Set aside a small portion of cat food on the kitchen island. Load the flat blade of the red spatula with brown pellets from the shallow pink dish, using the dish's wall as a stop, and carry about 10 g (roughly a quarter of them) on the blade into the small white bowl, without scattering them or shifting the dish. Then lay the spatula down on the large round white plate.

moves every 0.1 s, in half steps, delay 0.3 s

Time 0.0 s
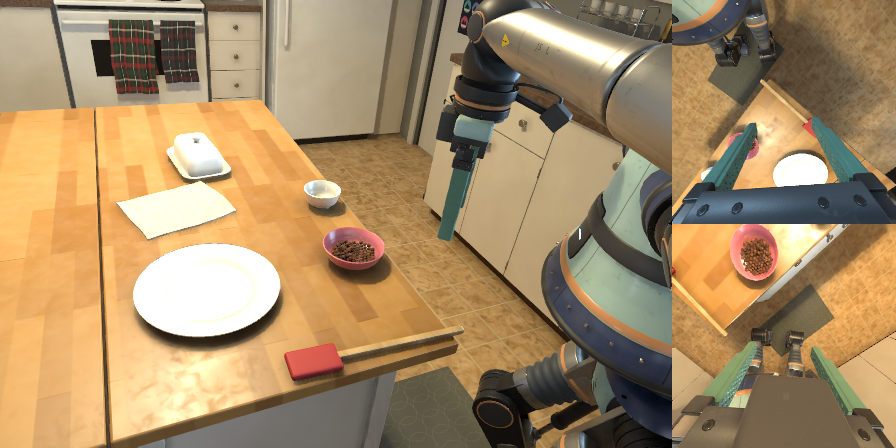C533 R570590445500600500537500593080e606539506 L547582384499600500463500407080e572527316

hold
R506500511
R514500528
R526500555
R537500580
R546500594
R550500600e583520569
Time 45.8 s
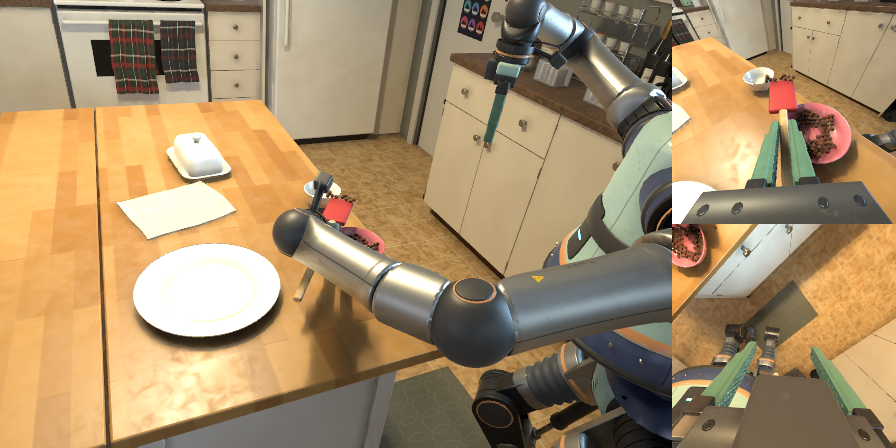C533 R590590485500600500537500593080e640550533 L509626442519551584598500478013e544583339

L494498550499484502500
L494500534499488502500
L497500523500492500500
L498500510
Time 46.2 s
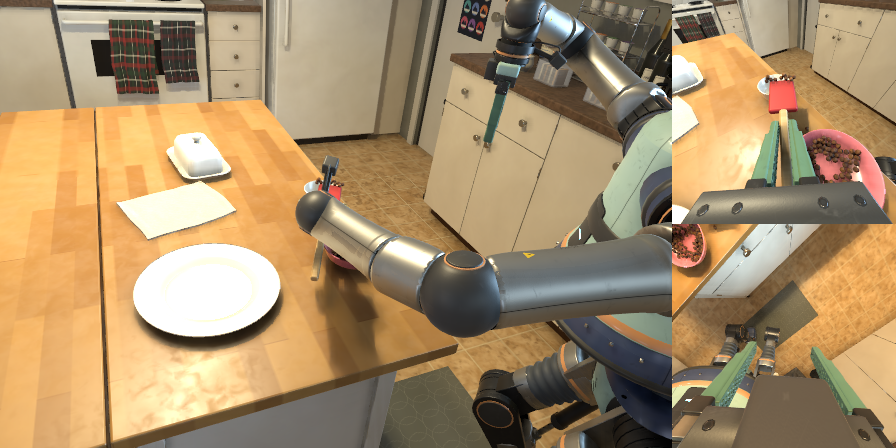C533 R590590485500600500537500593080e640550533 L508626456505552586600499494013e542580346

L501500503500498500500
hold
hold
L499498502496500500500
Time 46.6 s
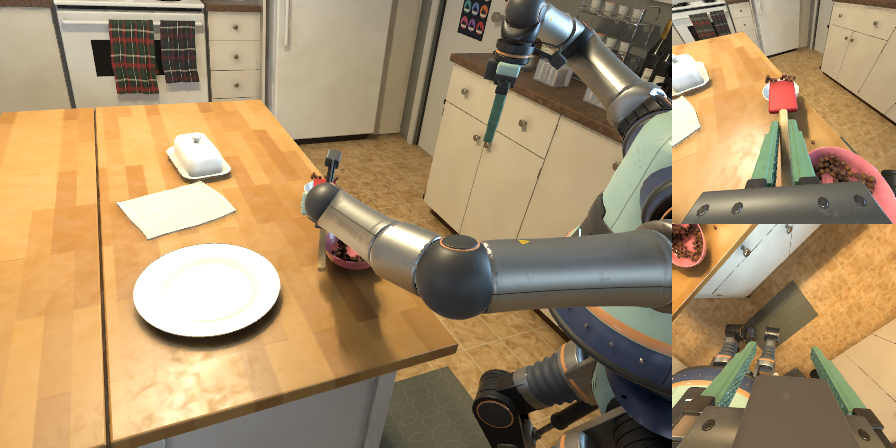C533 R590590485500600500537500593080e640550533 L507626461500552586600500501013e542579350

L499496502489502500500
L499492502482502501500
L497490501478500501500
L497488503474500500500
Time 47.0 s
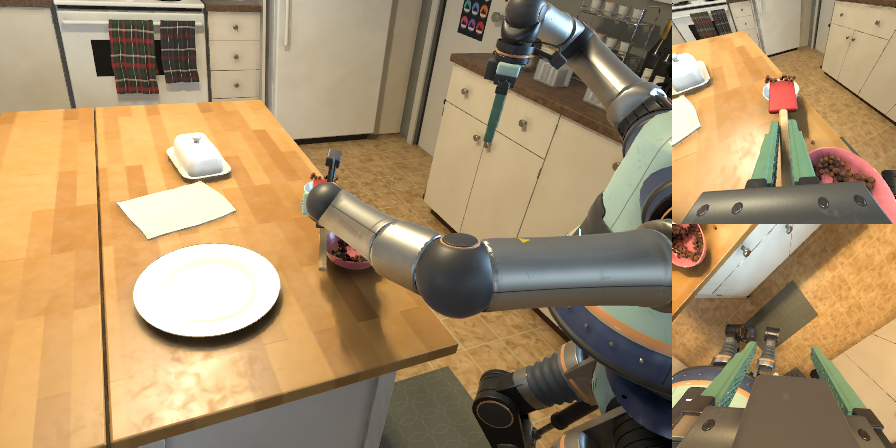C533 R590590485500600500537500593080e640550533 L507625461499553585600500501013e542578350

L498488505474500500500
L499486508471500501500
L499482508470500500500
L499478508468500499500
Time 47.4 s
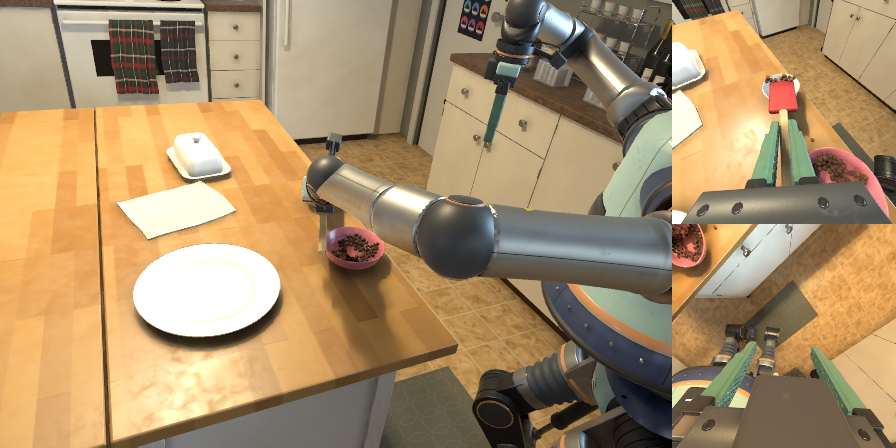C533 R590590485500600500537500593080e640550533 L506623462500565576600500501013e541568356

L500478511470500500500
L500484511475500502500
L499490506482500501500
L501494503489500500500
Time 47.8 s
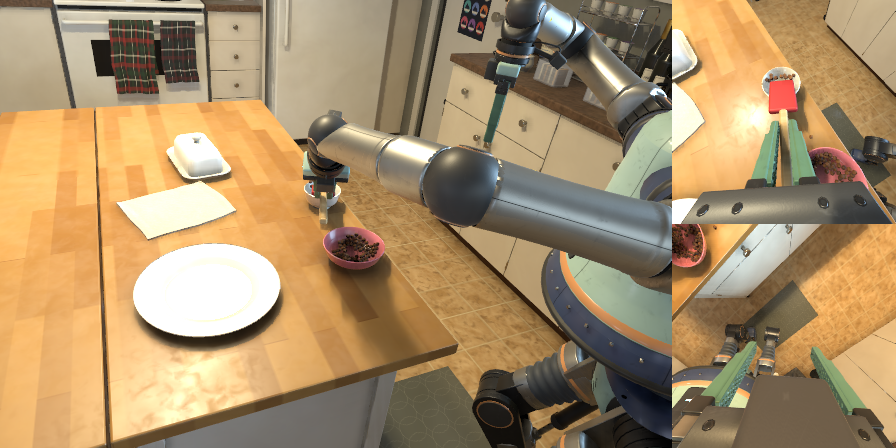C533 R590590485500600500537500593080e640550533 L506620464500580559600500501013e543559368

hold
hold
hold
hold
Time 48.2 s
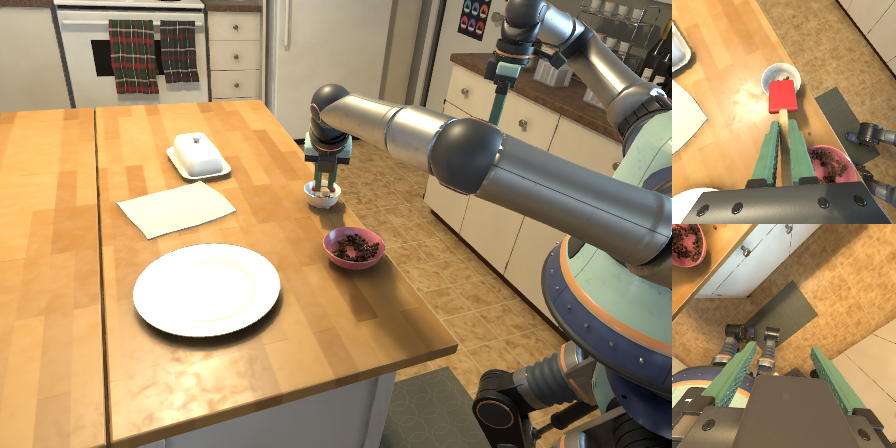C533 R590590485500600500537500593080e640550533 L506617465500588547600500501013e546556378

L500492500
L499482497500502500500
L499470488496504500500
L500464476494506499500
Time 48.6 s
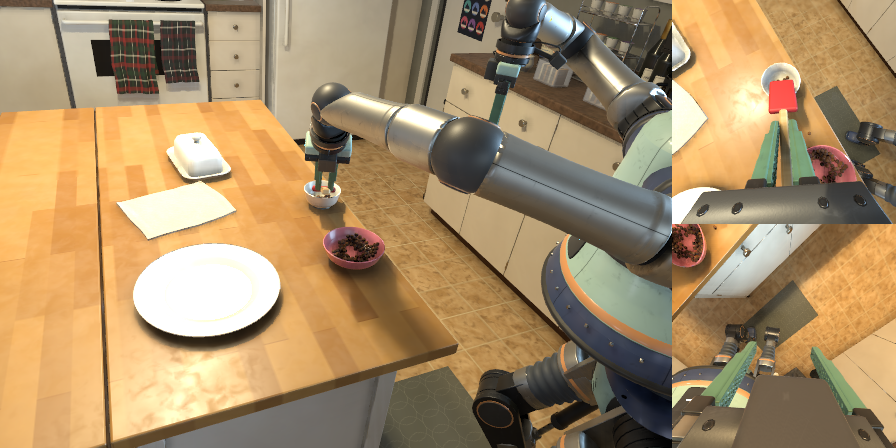C533 R590590485500600500537500593080e640550533 L506617465499588547600500501013e546556378

L504470451493514501500
L507478424490522502500
L509486406490528502500e492476433
L511492400488532501500e497478431
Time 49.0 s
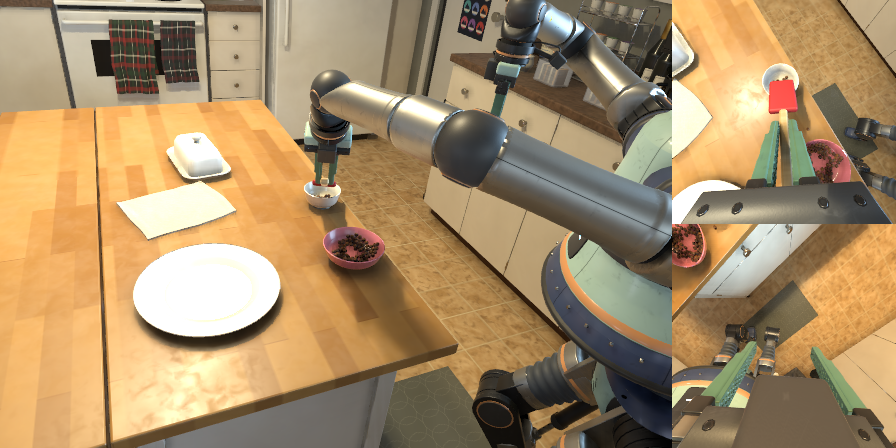C533 R590590485500600500537500593080e640550533 L506612463501590545600500498013e547553377

L514496399488532501500
L515496402488530501500
L514498408488528501500
L513504421487526501500
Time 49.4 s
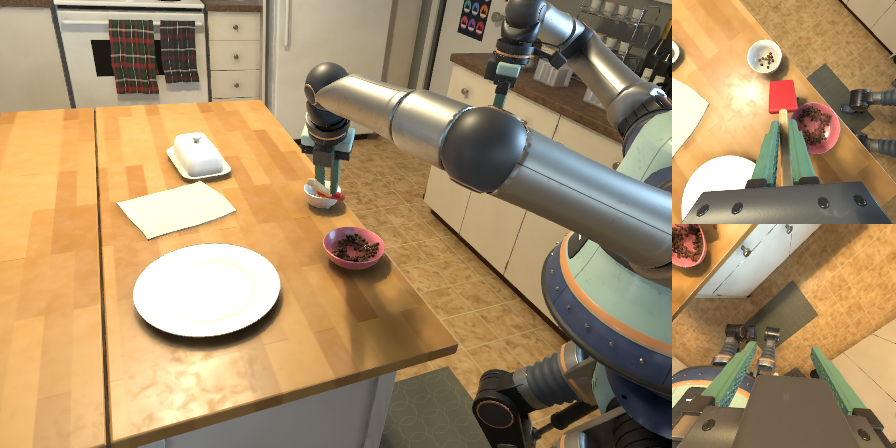C533 R590590485500600500537500593080e640550533 L508608444506593537598502479013e545548364

L511512446486520503500
L508520473487512505500
L507520490489506504500
L503514499495502502500
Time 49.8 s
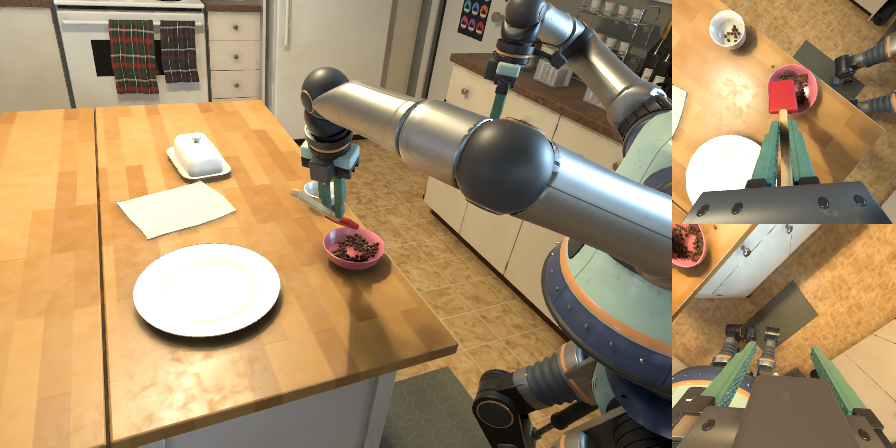C533 R590590485500600500537500593080e640550533 L511608424512596527591501458013e546547350

L502510501497500501500
hold
hold
hold
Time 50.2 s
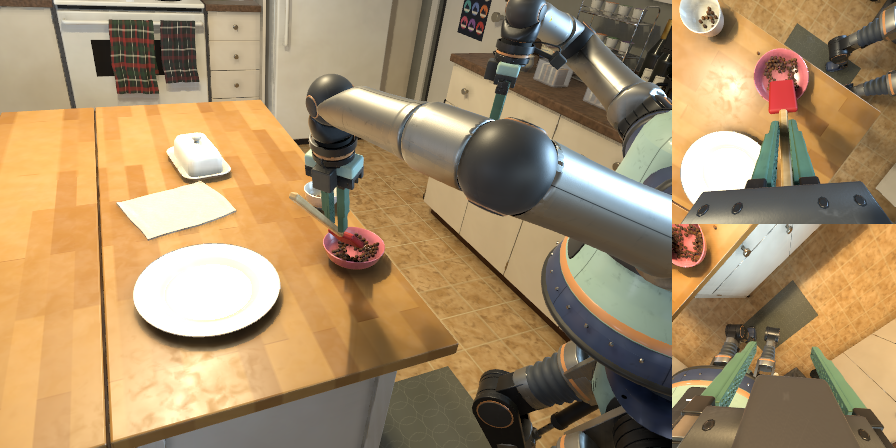C533 R590590485500600500537500593080e640550533 L512612420511598519588500453013e546546350

L500508500499500502500
L502518501497500503500
L503524503
L504524506
L505520509
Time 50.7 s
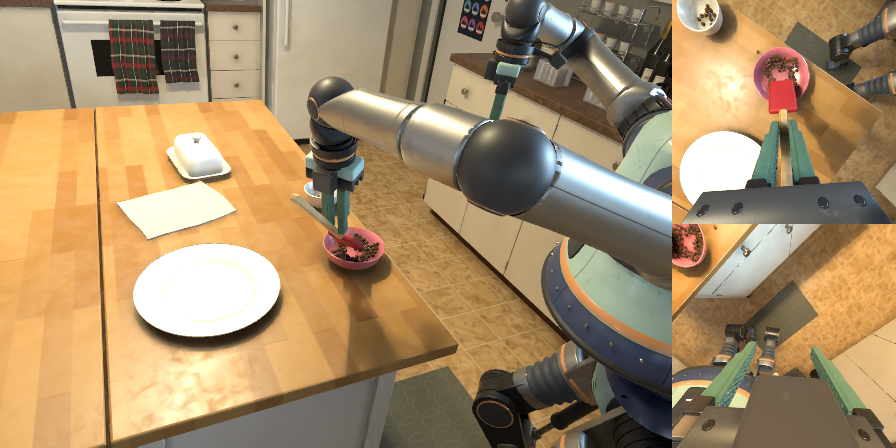C533 R590590485500600500537500593080e640550533 L512613421510598519588500453013e546547350

L508516512
L508512512501500498500
L504506511
L501498503497500503500e503486512
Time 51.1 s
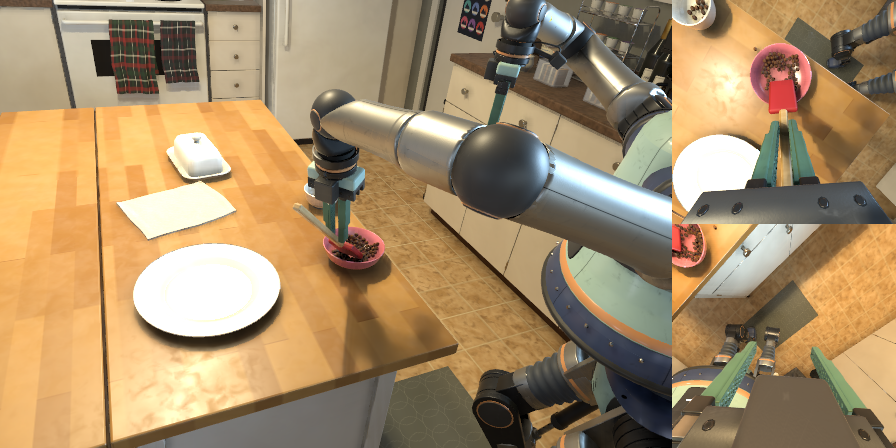C533 R590590485500600500537500593080e640550533 L513618422509598518588500453013e545548352

L499494497488500508500e506478520
L503486503477500512500
L507482514471500516500
L510482522469500517500
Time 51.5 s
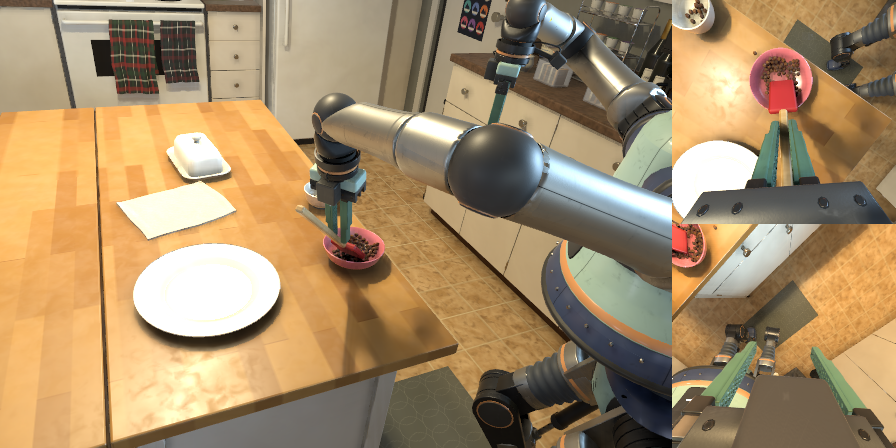C533 R590590485500600500537500593080e640550533 L514619424509598516588500453013e545547355

L511484525466500518500
L512486527464500517500
L514486528466500518500
L516490529466500518500
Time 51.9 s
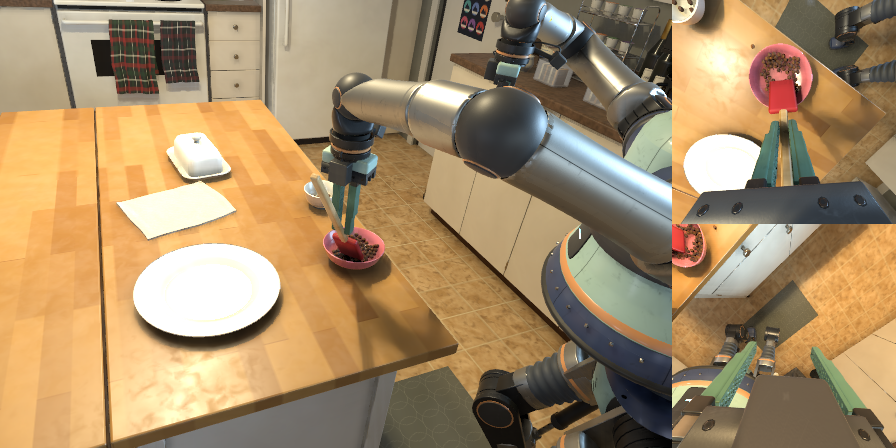C533 R590590485500600500537500593080e640550533 L515616426499600499588500453013e548542365

L514494528469500517500
L513496525472500514500
L509498519479500513500e521524553
L507500510489502506500e508518526
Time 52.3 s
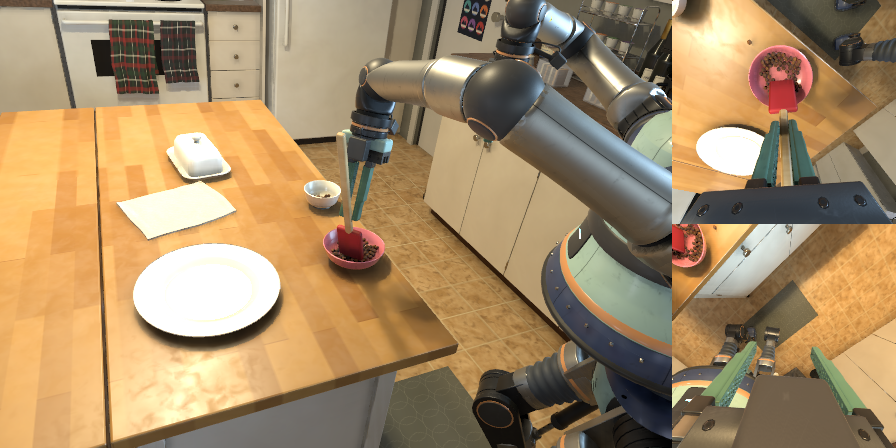C533 R590590485501600500537500593080e640550533 L518613432486595473589500454013e554541384

L503500503
L500500500500500500500
hold
hold
